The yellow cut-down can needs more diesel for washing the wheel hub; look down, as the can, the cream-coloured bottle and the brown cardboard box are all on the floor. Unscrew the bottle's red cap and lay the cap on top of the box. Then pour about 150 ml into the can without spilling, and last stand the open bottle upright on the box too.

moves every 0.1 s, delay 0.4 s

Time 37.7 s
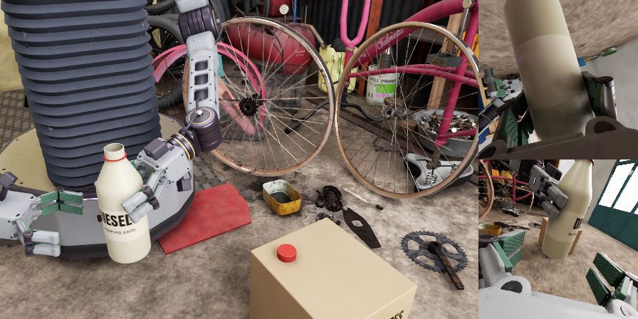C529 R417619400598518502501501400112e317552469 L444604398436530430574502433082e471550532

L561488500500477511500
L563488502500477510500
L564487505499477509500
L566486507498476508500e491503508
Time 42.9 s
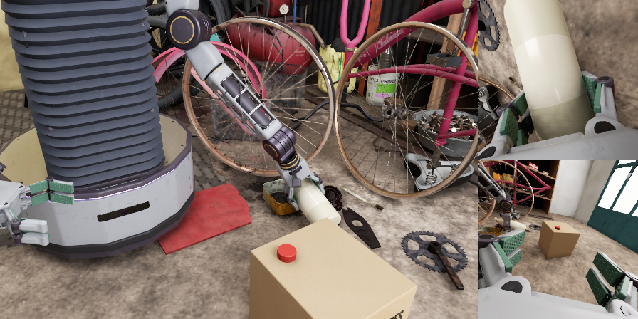C529 R414614400598517502502501400112e311551471 L552674503543589514416545471082e464551526

hold
hold
hold
L500501499497500499500
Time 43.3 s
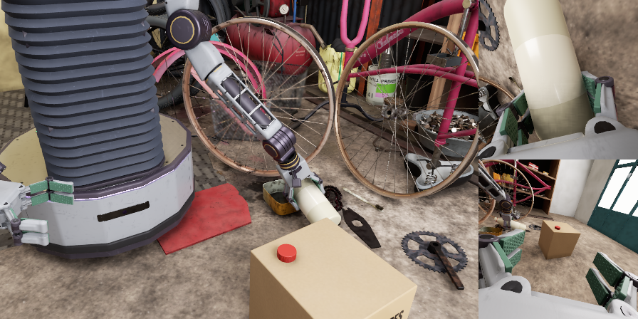C529 R414614400598517502502501400112e311551471 L552674503543589514416545471082e464551526

L500504498494500497500
L499503499493500497500
L498501499493500497500
L500497498494500497500
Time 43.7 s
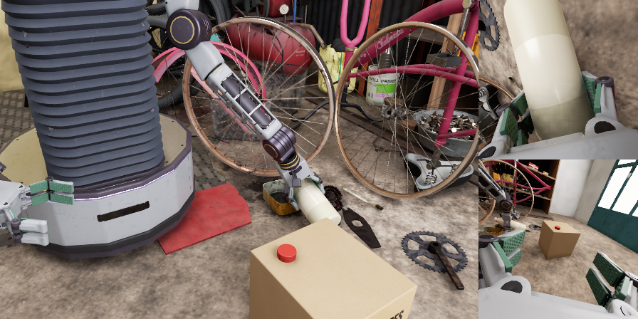C529 R414614400598517502502501400112e311551471 L552674503543589513416545471082e464551526

L499496499495500497500
L500495499496500498500
L500495499496500498500
L500495500497500498500
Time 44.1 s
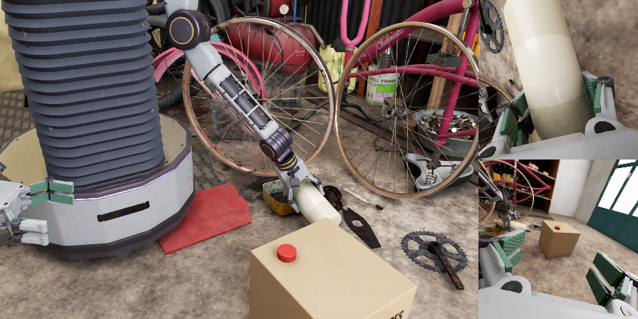C529 R414614400598517502502501400112e311551471 L552676502547588505418546466082e463551527

L499497501498500499500
L500496499498500499500
L500496499498500499500
hold
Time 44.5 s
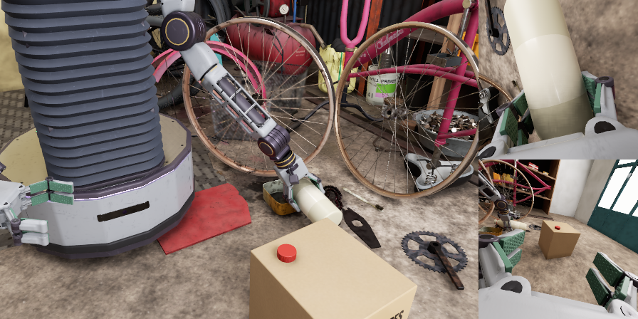C529 R414614400598517502502501400112e311551471 L552675502549587501419546464082e460552529

hold
L500498500499500499500
hold
L500497501
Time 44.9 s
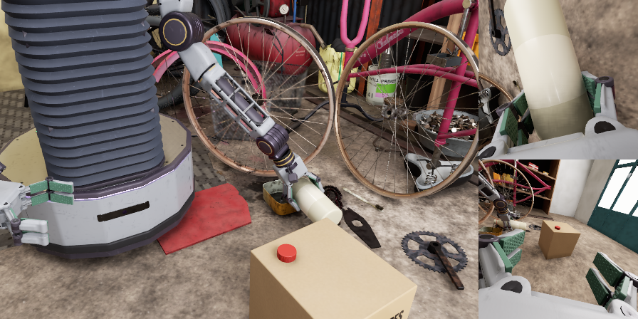C529 R414614400598517502502501400112e311551471 L552674502550586500419547463082e458553530

hold
L500498500498500500500
L500498500
L500497500499500499500
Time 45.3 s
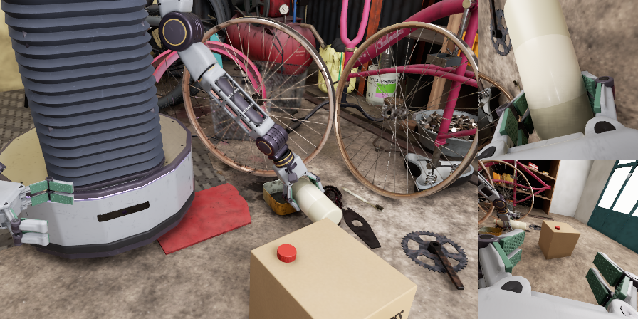C529 R414614400598517502502501400112e311551471 L552674502551586499420547463082e458553530

hold
hold
hold
hold
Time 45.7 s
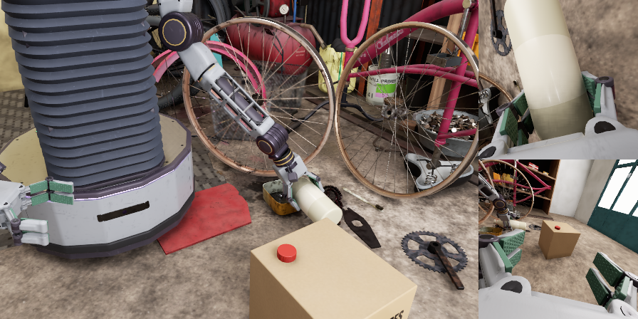C529 R414614400598517502502501400112e311551471 L552674502551586498420546463082e458553531

hold
hold
hold
hold
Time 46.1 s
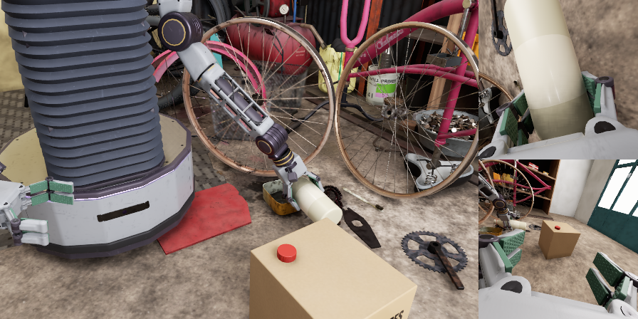C529 R414614400598517502502501400112e311551471 L552674502551586498420547463082e457553531

hold
hold
hold
L500497500498500499500
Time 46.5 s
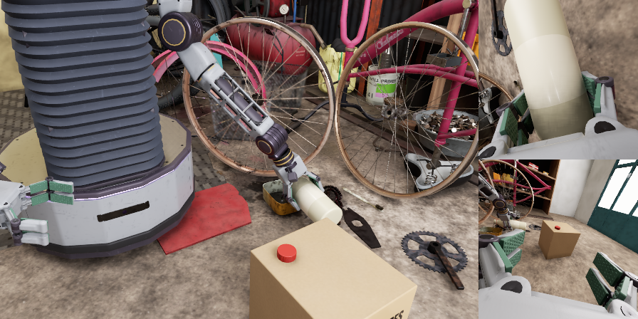C529 R414614400598517502502501400112e311551471 L552674502551586498420547463082e457553531

hold
L499497501498500499500
L500497500498500499500
L500497500498500499500
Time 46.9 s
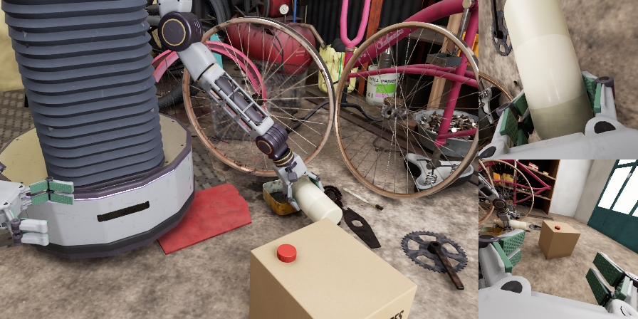C529 R414614400598517502502501400112e311551471 L552674502551586498420547463082e457553531

L500496500498500499500
L499496500498500499500
L500497500498500499500
hold
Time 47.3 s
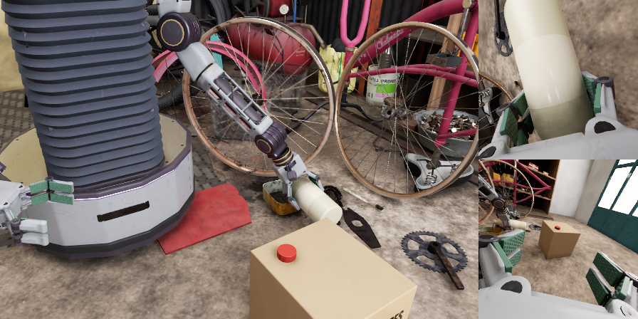C529 R414614400598517502502501400112e311551471 L552673502552585496420547462082e456553532

L500497500498500499500
hold
L499497500498500499500
hold
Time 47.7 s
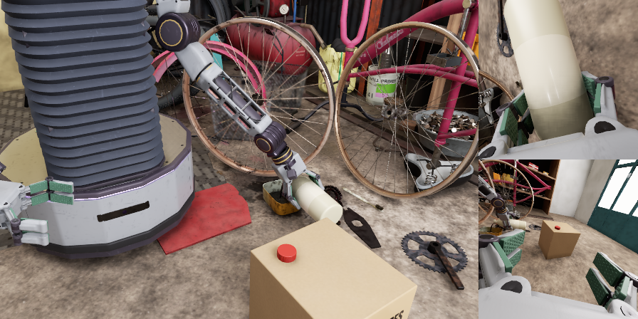C529 R414614400598517502502501400112e311551471 L552673502553585495421547461082e455553533

hold
hold
hold
hold
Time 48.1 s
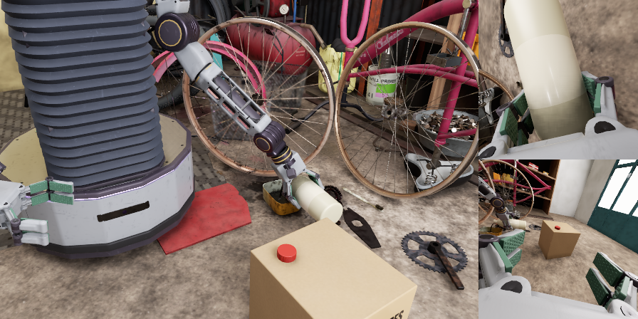C529 R414614400598517502502501400112e311551471 L552672502554584493421547460082e454554533

L500498499
hold
hold
hold
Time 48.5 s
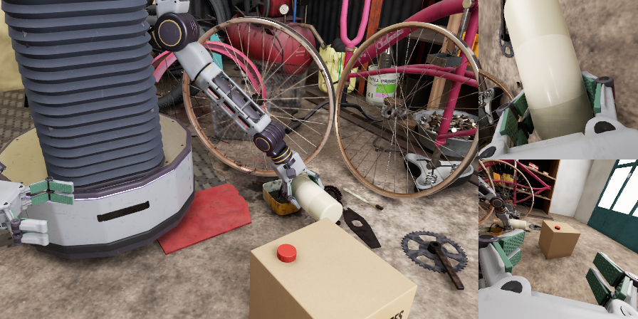C529 R414614400598517502502501400112e311551471 L552672502554584493421547460082e454554534

hold
hold
hold
hold
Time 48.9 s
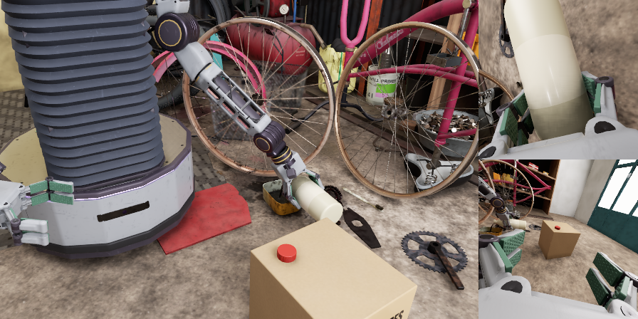C529 R414614400598517502502501400112e311551471 L552672502554584493421547460082e454554533

hold
hold
hold
hold
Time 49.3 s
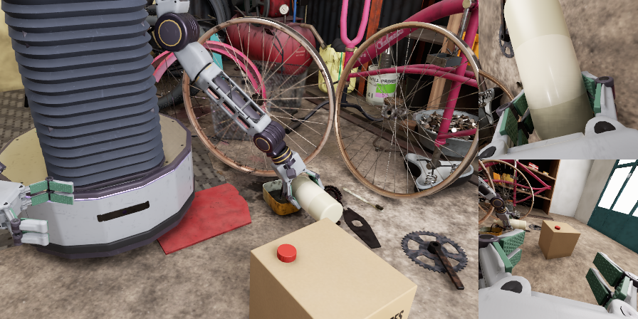C529 R414614400598517502502501400112e311551471 L552672502554584493421547460082e454554533

hold
L500497500
hold
hold
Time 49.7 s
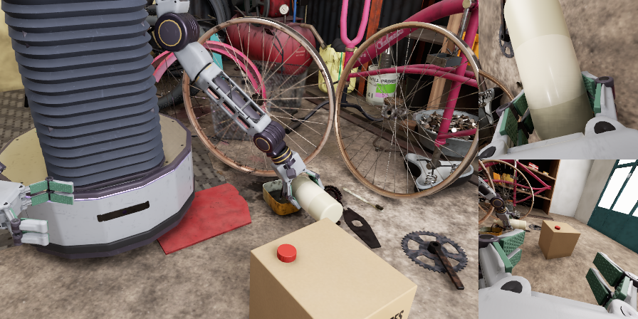C529 R414614400598517502502501400112e311551471 L552672502554584493421547460082e454554533

hold
L500500500500500500500
L500501500501500501500
L500502500503500502500
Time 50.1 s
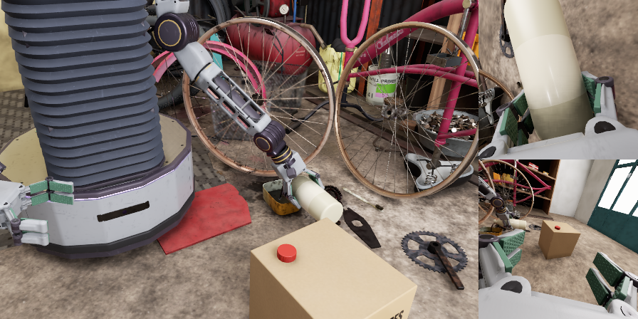C529 R414614400598517502502501400112e311551471 L552672502554584493421547460082e454554534

L500504500505500503500
L500504500506500503500
L501503500506500503500
L500503500504500502500
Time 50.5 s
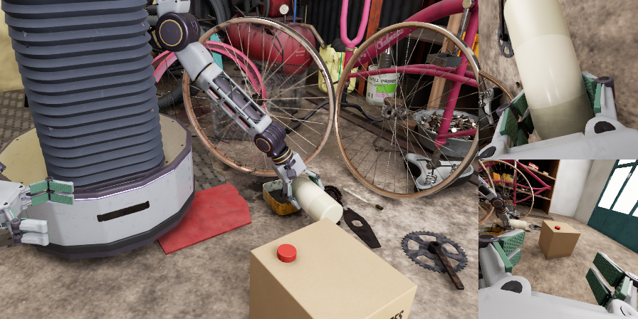C529 R414614400598517502502501400112e311551471 L552673502553585495421547461082e455554533

L500501500502500501500
L499500500
L500498500500500500500
L500498500
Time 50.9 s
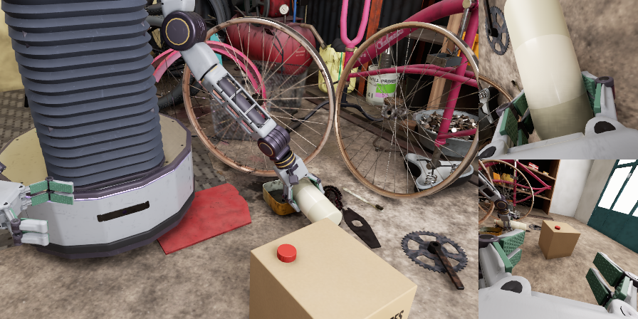C529 R414614400598517502502501400112e311551471 L552675502549587503419546465082e460552529

hold
hold
hold
hold
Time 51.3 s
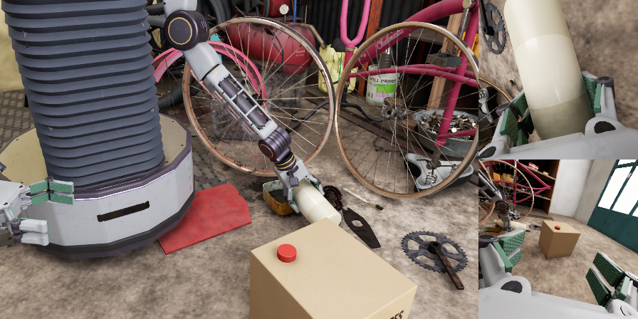C529 R414614400598517502502501400112e311551471 L552676502548588505418546466082e462552528

hold
hold
hold
hold
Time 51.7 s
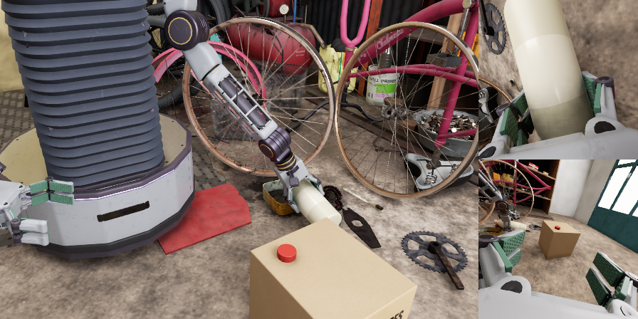C529 R414614400598517502502501400112e311551471 L552676502548588504418546466082e462552528

hold
hold
hold
hold
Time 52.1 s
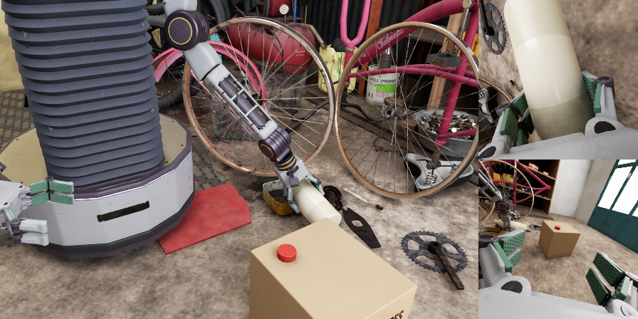C529 R414614400598517502502501400112e311551471 L552676502548588505418546466082e462552528

hold
hold
hold
hold
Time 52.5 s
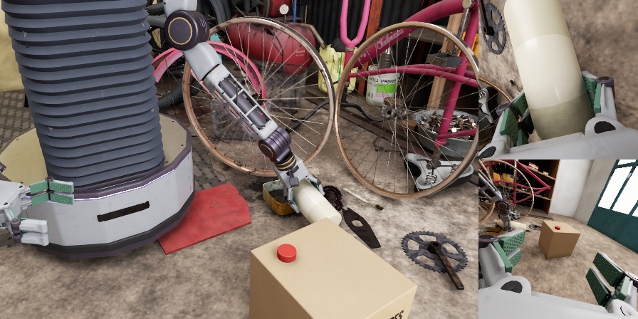C529 R414614400598517502502501400112e311551471 L552676502548588505418546466082e462552528

hold
hold
hold
hold
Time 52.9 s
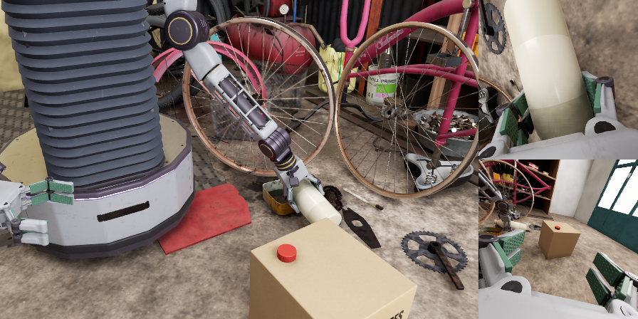C529 R414614400598517502502501400112e311551471 L552676502548588505418546466082e462552528

hold
hold
L500496500496500498500e493502499
L500493500494500497500e487503502
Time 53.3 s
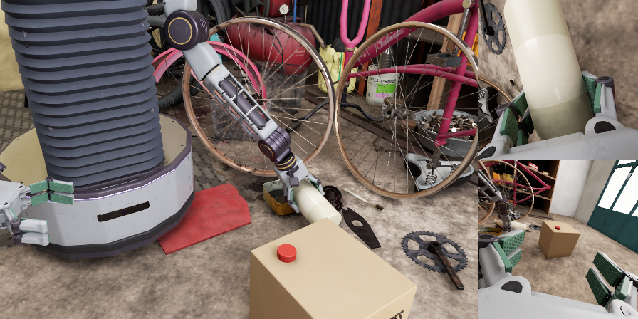C529 R414614400598517502502501400112e311551471 L552676502548588505418546466082e462552528

L499492500493500497500e485504507
L500492500493500496500
L500493501494500496500
L499493500494500497500
